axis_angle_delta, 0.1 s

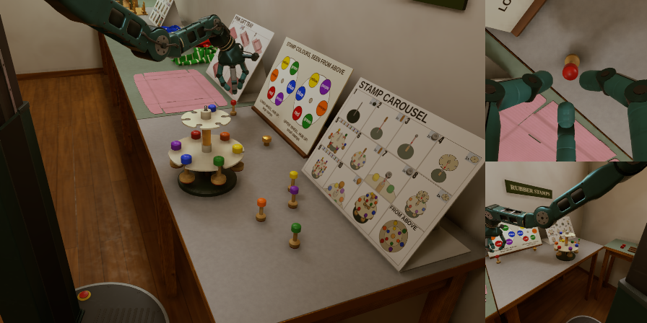R 477 496 966, 10 6 -99, -82 -56 -12, 31, tips 0 -24 152, 21 12 152, -20 12 152. Base. Camera 452 -903 1451, 4 87 -49, 100 -3 2

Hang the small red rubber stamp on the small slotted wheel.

position: 0.0 0.0 -1.2; gripper: 3.1; index: 0.0 0.0 0.0; middle: 0.0 0.0 0.0
base: 0.0 0.0 0.0
